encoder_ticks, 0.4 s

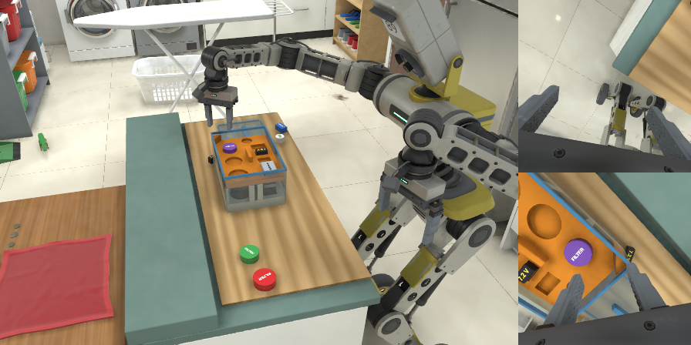R joints 103 50 -90 74 -85 102 -23, 514 -342 181, 0 0 -100, 74 -68 0, 54. L joints 136 72 -106 116 -65 109 -125, 331 318 250, 0 0 -100, 16 -99 0, 110. Torso joints 309. Base. Camera 864 890 871, -30 -77 -56, -93 37 -2
3222,2621,1021,2890,1085,3210,1782,54,3596,2867,843,3366,1310,3288,630,110,309,0,0,2048

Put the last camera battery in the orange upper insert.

3233,2639,1023,2838,1102,3205,1382,54,3596,2867,843,3366,1310,3288,630,110,308,0,0,2048
